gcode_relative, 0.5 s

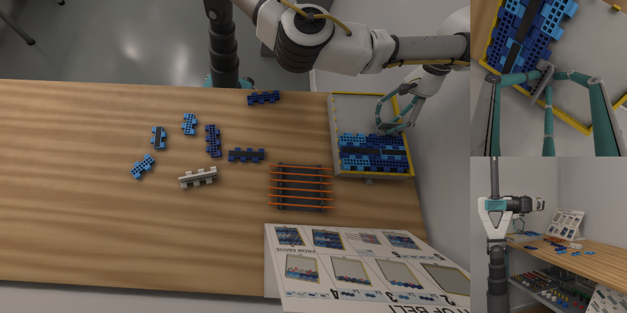R 719 -275 60, 9 -24 -97, -34 90 -26, 25, tips 0 -24 199, 14 8 199, -14 8 199. Base. Camera 406 -770 682, -14 31 -94, 92 40 0

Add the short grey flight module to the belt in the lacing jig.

G91 G1 X0.0 Y-0.3 Z-0.3 A-0.1 B-0.4 C0.0 S10.3
M100 (thumb) 0.0 -5.1 0.6
M100 (index) 5.1 2.3 1.0
M100 (middle) -4.7 2.0 1.1
